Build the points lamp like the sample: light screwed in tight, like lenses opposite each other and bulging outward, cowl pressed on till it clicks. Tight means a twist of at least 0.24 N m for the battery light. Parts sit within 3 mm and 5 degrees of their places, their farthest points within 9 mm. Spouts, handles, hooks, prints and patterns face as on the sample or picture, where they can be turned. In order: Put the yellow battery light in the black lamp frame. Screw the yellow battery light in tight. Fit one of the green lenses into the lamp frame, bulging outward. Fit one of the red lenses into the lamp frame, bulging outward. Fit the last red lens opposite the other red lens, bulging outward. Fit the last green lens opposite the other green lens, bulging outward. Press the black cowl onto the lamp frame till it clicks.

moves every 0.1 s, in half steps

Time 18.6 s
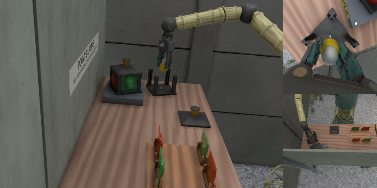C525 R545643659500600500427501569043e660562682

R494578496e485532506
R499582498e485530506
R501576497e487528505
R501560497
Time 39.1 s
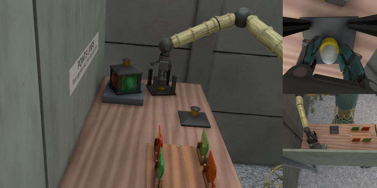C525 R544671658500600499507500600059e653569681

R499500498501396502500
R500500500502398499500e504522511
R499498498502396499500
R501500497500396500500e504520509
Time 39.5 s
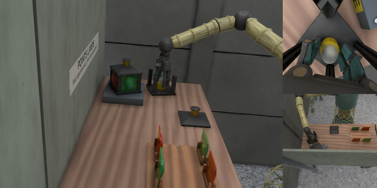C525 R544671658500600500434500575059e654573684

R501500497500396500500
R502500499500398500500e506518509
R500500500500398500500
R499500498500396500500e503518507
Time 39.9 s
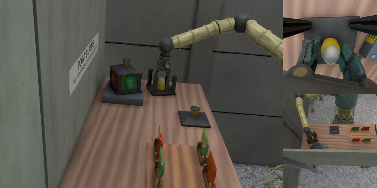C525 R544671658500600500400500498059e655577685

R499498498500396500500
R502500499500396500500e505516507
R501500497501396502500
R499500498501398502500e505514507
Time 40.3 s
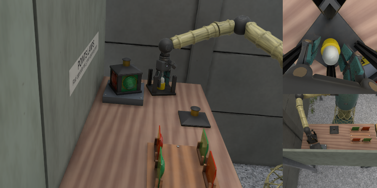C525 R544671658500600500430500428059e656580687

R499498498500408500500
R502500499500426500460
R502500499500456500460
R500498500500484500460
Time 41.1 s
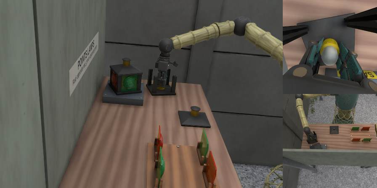C525 R544671658500600499478499402044e656582687

Re501506502
hold
R502498499
hold
hold
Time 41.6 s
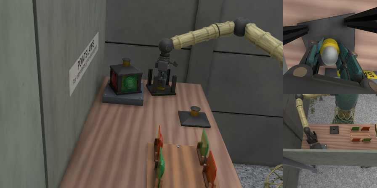C525 R544671658500600500479500402044e656583688

R502506499500516500500
R501512497500536500500
R501514497502556499500
R500514500500574500500e497496497
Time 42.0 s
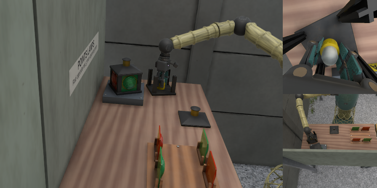C525 R544671658500600500450500414044e655581687

R500514500500582500500e497498497
R500514500500582500500e497496497
R500514500500584500500e497496497
R502514499500584500500
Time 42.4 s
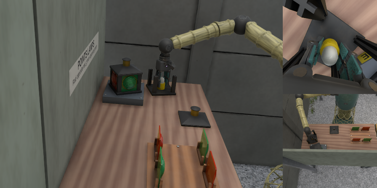C525 R544671658500600500409500459044e655580686

R503514501500584500500
R503514501499582498500e496492495
R503514501500584500500e497496497
R502514499500584500500e497496497
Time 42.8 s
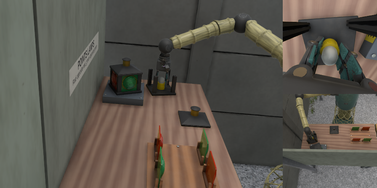C525 R544671658500600500401500511044e654577685

R502514499498584501500
R500500500500496500500e500500500
hold
hold
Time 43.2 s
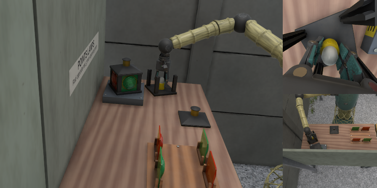C525 R544671658500600500403500524044e654576685

hold
hold
R499514498
R499524498500504500500
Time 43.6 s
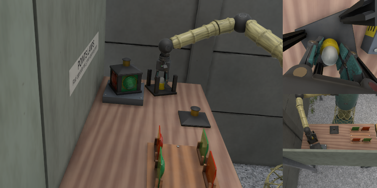C525 R544671658500600500403500524044e654576685

R499526498500514500500
R500528500500524500500
R500528500500530500500
R500528500500530500500
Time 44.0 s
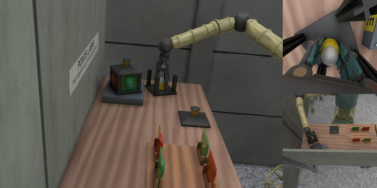C525 R544671658500600501408500539044e654575684

R500528500500526500500e499510503
R500528500500522500500
R501528504500516500500
hold
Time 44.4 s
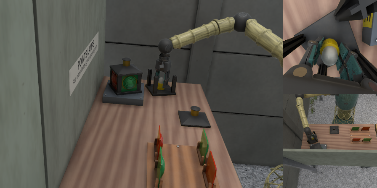C525 R543671658500600501412500548044e653575684

hold
R501512504
R501500504500506500516
R501498502
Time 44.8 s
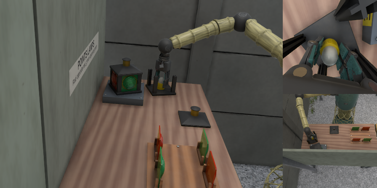C525 R543671658500600501413500550049e654575684

hold
hold
hold
hold
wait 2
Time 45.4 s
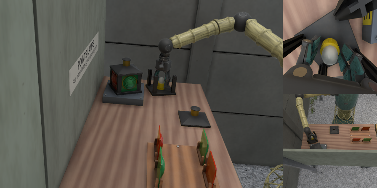C525 R543671658500600500414500550060e654575684

R502478499
R502454499
R501422497500498500500e515478500
R500400496e519472499
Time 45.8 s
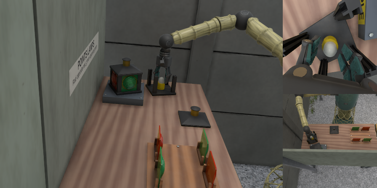C525 R544662658500600501413500550060e656572684

R500390494500496500500e517466495
R498394484500494500500e511462489
R496416452500492500500e495464483
R494442419500492500470e482466475
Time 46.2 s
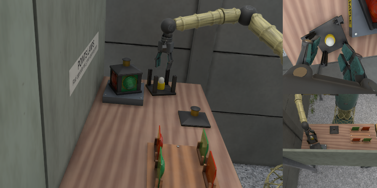C525 R543641654499600500411499546060e658564682

R493472389501492497500e466470468
R493490374499492498500e457474463
R490502366500492500500e451476457
R490506366500490500500e447478454
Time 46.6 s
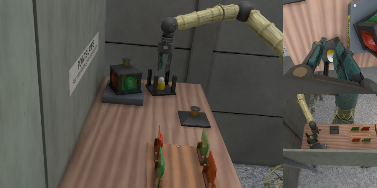C525 R541637628500600501409500541030e650558674

R492506366498490501500e446480450
R493506367498492501500e447480448
R493508367498492501500e443482443
R490506366498490501500e441484437
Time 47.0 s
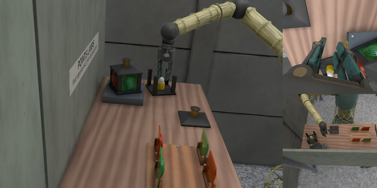C525 R540638600500600501406499535030e638553662

R492506366499490498500e441486433
R493506367499492498500e442488430
R493506367498492501500e443490426
R492506370498490501500e444492423
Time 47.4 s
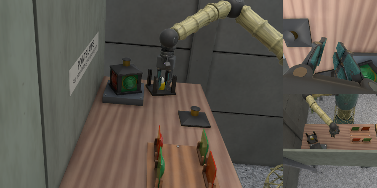C525 R538640571500600501404500528030e625550647

R493504367498490501500e444494419
R491506368498492501500e445498416
R491506368498490501500e448500411
R493506369498490501500e451504408
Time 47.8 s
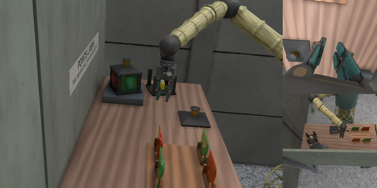C525 R535641542500600500402500521030e612549628

R493506369498492501500e454506404
R492506370500492500500e457508401
R491504368501490502500e460512398
R493506369499490503500e464516398
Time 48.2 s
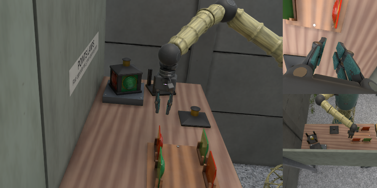C525 R533642514500600501401500515030e603551606

R493506367498490501500e469518394
R492506370498492501500e473520393
R493508367498492501500e476526389
R492506370498492501500e480528390
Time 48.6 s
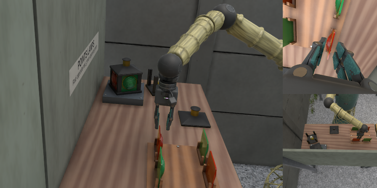C525 R532644485501600500400501508030e596556582

R493504380499494503500e486528394
R493504391499496503500e491528402
R494504408e497526415
R495504427498498501500
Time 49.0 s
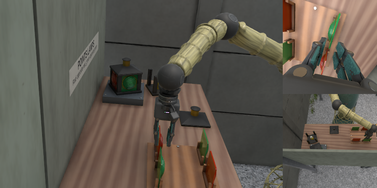C525 R530645462500600500400500504030e594562560

R497502449
R498500467
R498498484
R499500496
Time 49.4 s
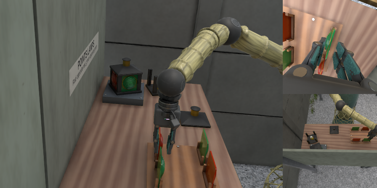C525 R530645453500600500400500504030e594564552

hold
hold
hold
hold
hold
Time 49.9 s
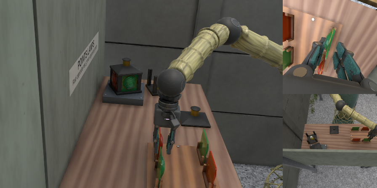C525 R529645453500600500400500504030e594564552

R501500502
hold
hold
hold
R499514503
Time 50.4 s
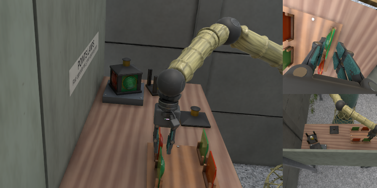C525 R530645453500600500400500504030e594564552

R498530507502498499500
R500536504
R501532502e493518503
R502524499e495514504
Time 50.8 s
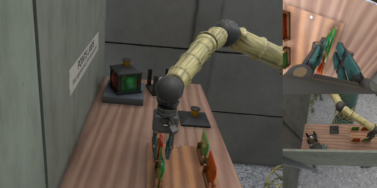C525 R529652454500600500400500503030e593567552

R502514499501500502470e496508501
R502506499e498504501
R500502500500498500500
hold
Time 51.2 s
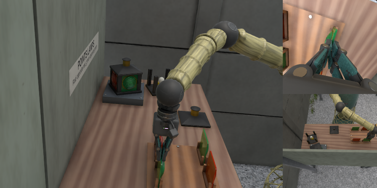C525 R529654454500600501400500502004e592569552

hold
hold
R502484499
R500462500
